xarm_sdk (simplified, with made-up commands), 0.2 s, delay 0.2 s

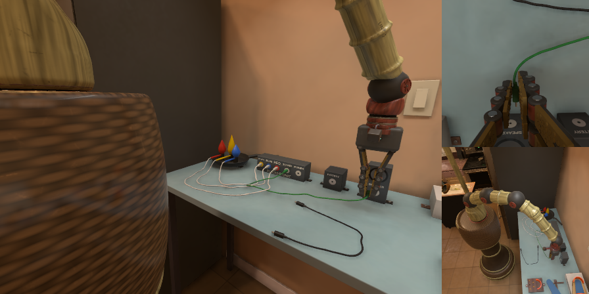R 601 -450 65, -1 1 -100, 16 99 0, 9. Base. Camera -72 -387 322, 82 52 -24, 54 -84 0
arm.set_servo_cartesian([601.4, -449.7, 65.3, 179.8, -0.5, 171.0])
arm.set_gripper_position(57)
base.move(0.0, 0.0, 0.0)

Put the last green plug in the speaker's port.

arm.set_servo_cartesian([631.7, -469.7, 48.5, 180.2, -0.3, 171.0])
arm.set_gripper_position(0)
base.move(-0.1, 0.0, 0.0)
